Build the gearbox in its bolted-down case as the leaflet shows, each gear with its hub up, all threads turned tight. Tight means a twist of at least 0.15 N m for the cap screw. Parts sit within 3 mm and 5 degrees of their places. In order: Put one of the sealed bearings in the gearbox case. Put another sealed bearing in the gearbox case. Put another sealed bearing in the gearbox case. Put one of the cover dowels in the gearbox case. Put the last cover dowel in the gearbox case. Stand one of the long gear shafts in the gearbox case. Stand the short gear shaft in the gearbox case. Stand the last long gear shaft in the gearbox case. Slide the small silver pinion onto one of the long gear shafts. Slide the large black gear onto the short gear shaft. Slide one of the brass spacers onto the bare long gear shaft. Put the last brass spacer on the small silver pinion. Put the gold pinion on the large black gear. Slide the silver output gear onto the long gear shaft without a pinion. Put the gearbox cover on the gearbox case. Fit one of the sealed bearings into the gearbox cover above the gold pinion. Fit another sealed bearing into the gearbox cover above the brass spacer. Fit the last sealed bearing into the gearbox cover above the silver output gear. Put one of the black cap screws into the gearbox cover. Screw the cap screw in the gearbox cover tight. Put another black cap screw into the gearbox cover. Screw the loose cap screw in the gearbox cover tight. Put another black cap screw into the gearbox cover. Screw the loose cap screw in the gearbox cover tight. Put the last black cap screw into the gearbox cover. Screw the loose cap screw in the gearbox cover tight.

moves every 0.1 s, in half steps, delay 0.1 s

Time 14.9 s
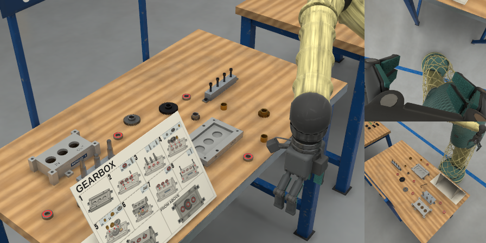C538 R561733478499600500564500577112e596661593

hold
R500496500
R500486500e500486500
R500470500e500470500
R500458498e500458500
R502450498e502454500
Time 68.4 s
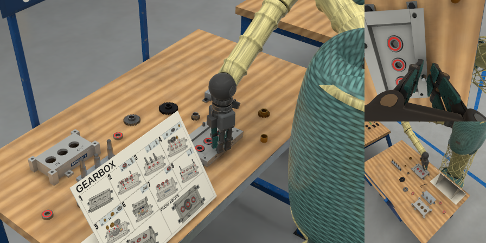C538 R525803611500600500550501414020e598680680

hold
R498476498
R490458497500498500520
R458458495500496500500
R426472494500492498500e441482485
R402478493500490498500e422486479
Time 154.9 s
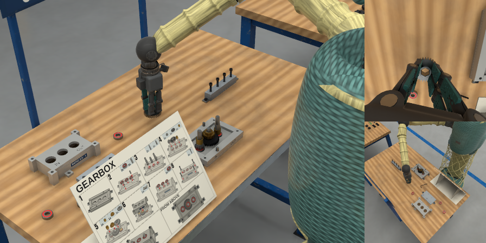C538 R469792652499600501556502417025e570677671

R592452466498470498500
R595456465498470498500
R597462465500470498500
R601470465500470498500
R601480463498472498500
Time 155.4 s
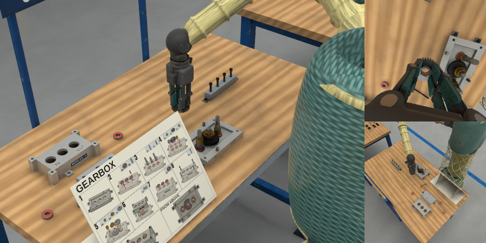C538 R494781644499600501576502436025e594669677

R601490463498472498500
R594498467500474498500e581512511
R584502469500476498500e570514508
R563506477498480498500
R542506485498486498500
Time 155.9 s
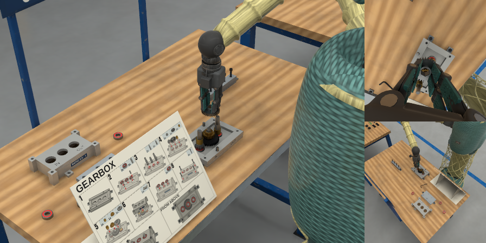C538 R519779635499600501590501456025e616669680

R521504490
hold
hold
R500498498
hold
hold
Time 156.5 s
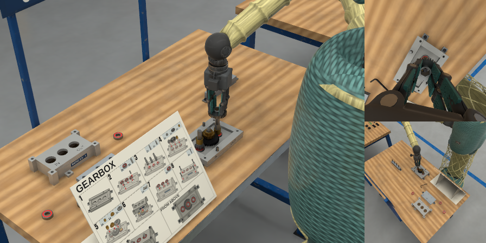C538 R523780634500600500591500459025e620670681

hold
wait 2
R500510500500502500500
R500524500500504500500
R500532500500504500500
R500532500
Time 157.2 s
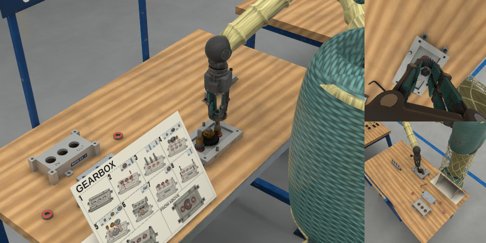C538 R523784634500600500591500458025e619671681

R500528500
R500522498
R500510498
hold
R500498498
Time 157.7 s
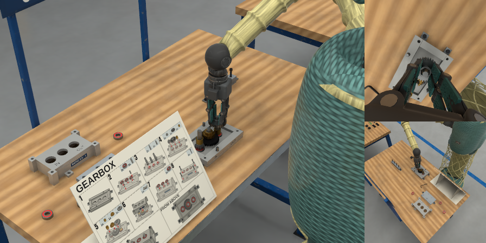C538 R523790634500600500590500457025e616673681

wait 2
R500502498
R500506498
R500508500
R500508500502498500500
R500508498502494500500
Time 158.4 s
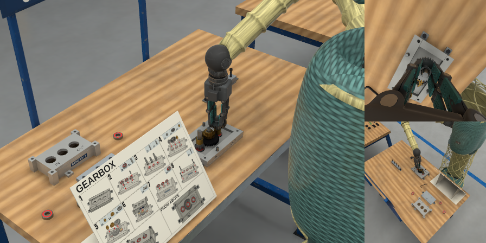C538 R523792634500600500591500458025e616674681

R500506498500492500500
R500506498500494500500
R500508500
R500508500
R498508498
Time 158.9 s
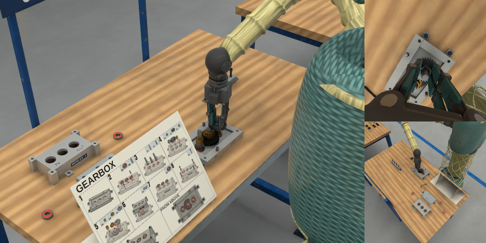C538 R523794634500600501592501462025e614675681

R500508498
R500508500
hold
hold
hold
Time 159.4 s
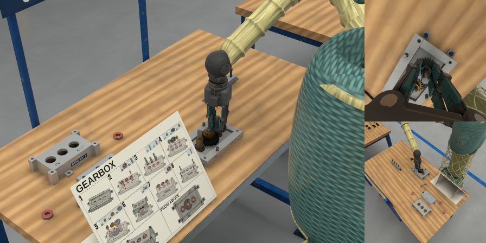C538 R523796634500600501592501462025e613675681

R500500498500500500510
R500500498500500500508
hold
hold
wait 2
R498476500e510498499
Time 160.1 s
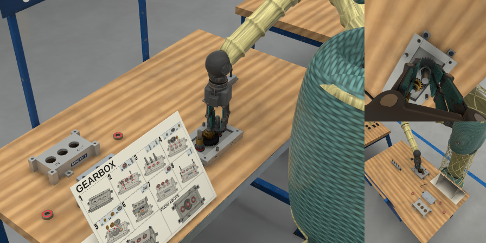C538 R523796634500600501592501462033e613675681

R490454497500500500540
R461452489500502500540
R428464482500504500540
R402482477500506498540
R394494476500506498540
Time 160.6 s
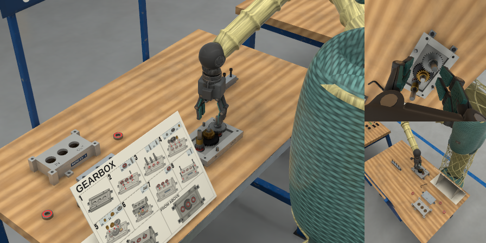C538 R515787632499600501592501460072e608671680

R392496476500508500500
R394494476500508502500e400506474
R392496476500508502500
R392498476500508502500
R392498476500506502500
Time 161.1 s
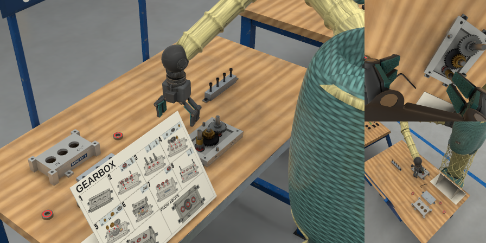C538 R487786626501600501589500454112e579670673

R392496476502506502500
R392496476502508502500
R392498478500508502500
R392502478500508502500
R392502478502508502500
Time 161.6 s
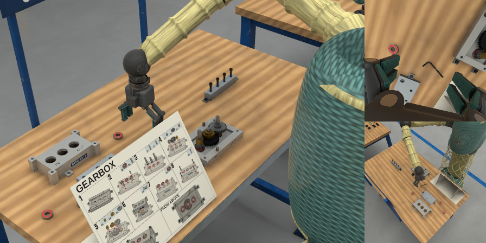C538 R457785619501600500585500448112e554673662

R392504478502506502500
R392504476500506502500
R392506478502508502500
R392506478502508502500
R392508478502508502500
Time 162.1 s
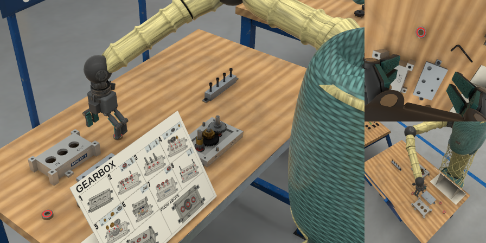C538 R428786612501600500582499442112e532681646

R394510478502508502500
R400510478502506504500
R411510484502506504500
R433508488
R455506491502502502500
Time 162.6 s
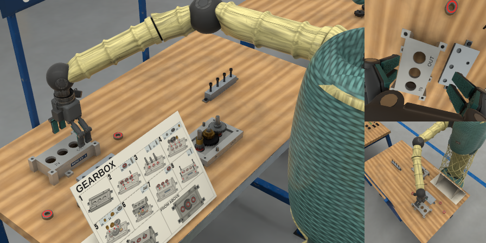C538 R401789606501600500577499437112e513693624

R476502497
hold
hold
hold
hold
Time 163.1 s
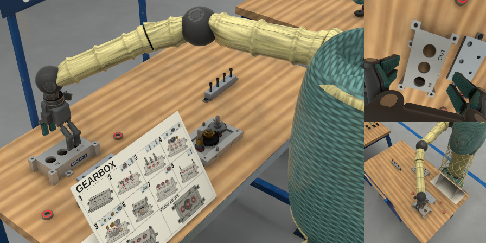C538 R395790605500600500577500436112e509697617

hold
R500522502
R500544504
R500554502
R500552500500502500500
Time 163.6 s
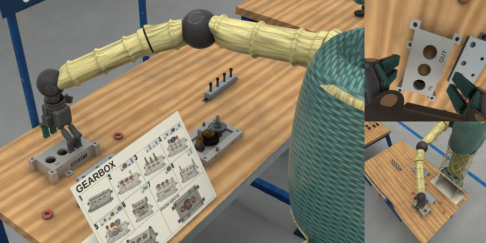C538 R395794605500600501577500436112e509700616

R500548500
R502542500500500500500
R500530500
R500520500
hold
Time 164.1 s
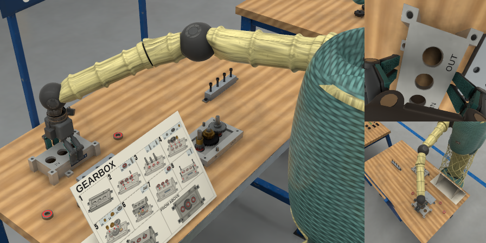C538 R394807605500600500577500436112e507709613

hold
R500498498500500500476
hold
hold
hold
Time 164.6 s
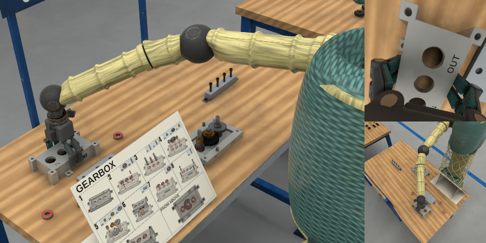C538 R395807605500600500577500436098e507709613

hold
hold
R506480501
R518460502
R545448509
R577444515
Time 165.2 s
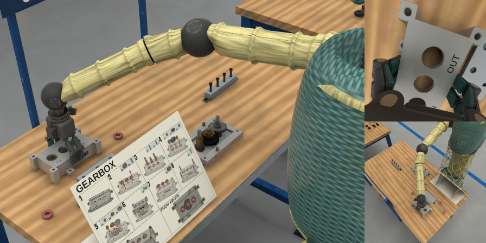C538 R399802606500600501577500436098e511702620

R595448517
R599450517
R599454515
R597454515
R599454515
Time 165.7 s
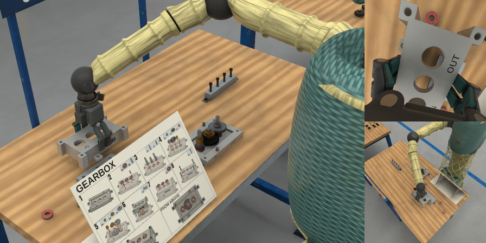C538 R422793610499600501577501436098e526688640

R601452518
R599452515
R599454515
R601458516
R601462516500500498500
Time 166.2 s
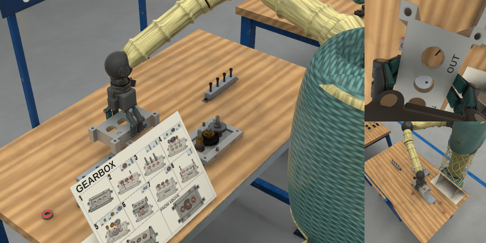C538 R449783614499600501577501436098e546674656

R603466516
R603470516
R605476516
R605482516
R605490516
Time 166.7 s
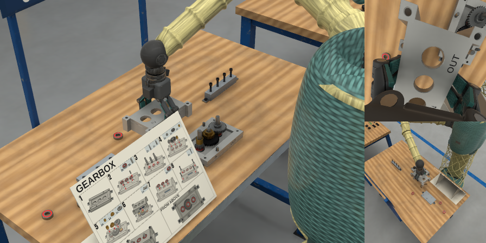C538 R476777619499600501577501436098e569665668

R605494516
R605500514
R603506514
R595510513
R581510511
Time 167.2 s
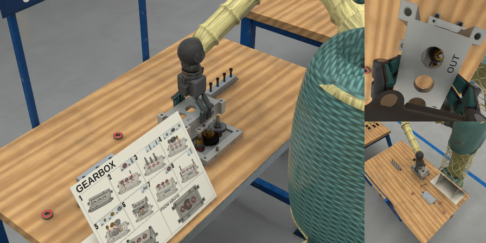C538 R506779624499600501577501436098e598665677

R561508509
R542506505
R520500500500498500500
R506494499
hold
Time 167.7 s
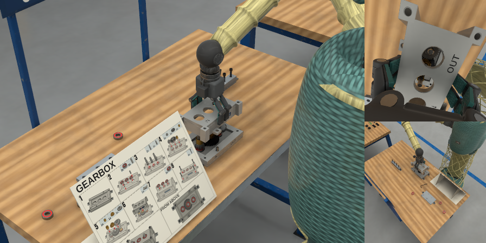C538 R516782625500600500577501437098e607667679

hold
R500494498
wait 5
R502510500
R502530500
R502544498
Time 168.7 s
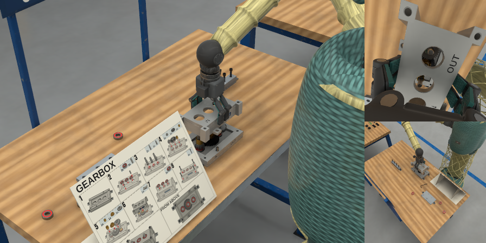C538 R516783626500600500577501437098e607667679

R502546498
R500540498500500500500
R500528498
R500512498
hold
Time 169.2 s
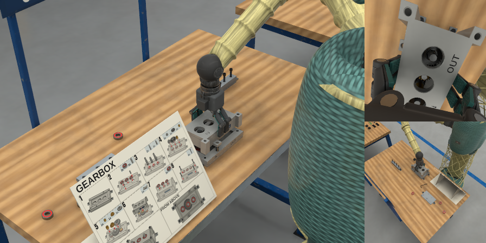C538 R516796626500600500577500437098e601673680

hold
hold
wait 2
R500496498
R500500498
R500504498
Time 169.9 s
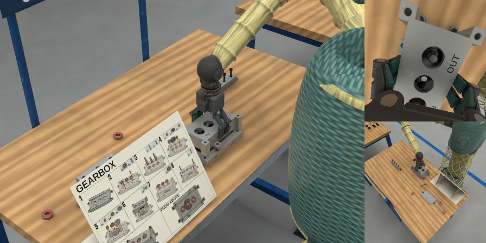C538 R517797626500600500577500436098e601673680

R500504498
R500504498
R500504498
R500504498e498512500
R500506498
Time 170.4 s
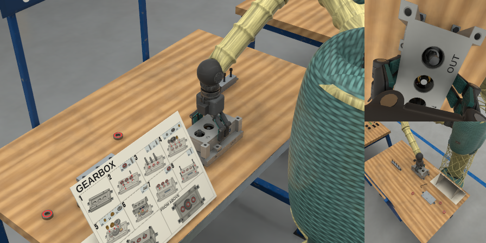C538 R517800626500600500577500436098e600675680

R500504498
hold
hold
hold
hold
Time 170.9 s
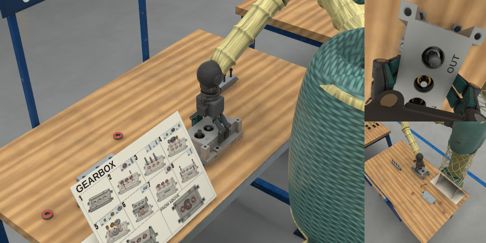C538 R517801626500600500577500437098e600676680

hold
hold
hold
hold
R500494498
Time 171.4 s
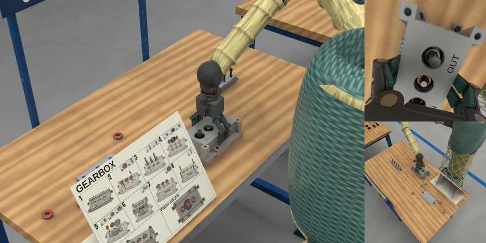C538 R517801626500600500577500437098e600676680

hold
hold
hold
R500500498500500500510
hold
